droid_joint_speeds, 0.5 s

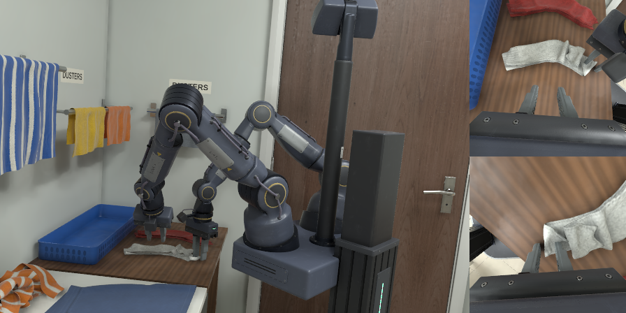R joints -48 71 -2 90 -21 35 -26, 351 148 15, 0 0 -100, 100 4 0, 25. L joints 73 33 45 121 -18 22 -74, 390 305 97, 33 -41 -85, -78 -63 0, 34. Torso joints 538. Base. Camera -678 1130 552, 67 -73 -13, -73 -68 8

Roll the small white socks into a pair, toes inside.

[0.03, 0.01, 0.00, -0.04, 0.00, 0.03, -0.03, 1.00, 0.00, 0.00, 0.00, 0.00, 0.00, 0.00, 0.00, 0.69, 0.000, 0.000, 0.000, 0.000]
